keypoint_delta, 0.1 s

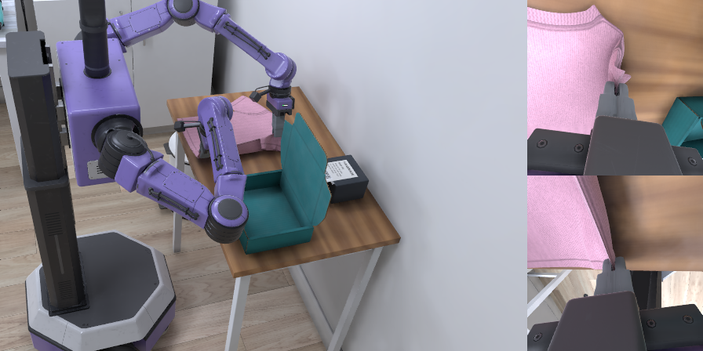R -35 1101 1279, -10 95 28, 32 30 -90, 3. L 185 1091 1399, 9 96 -26, 32 -28 -91, 4. Base. Camera 1151, 9 67 73, 99 -13 0

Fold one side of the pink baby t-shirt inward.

R496499510504506488507505479 L499500500502499495499502504 B500500500
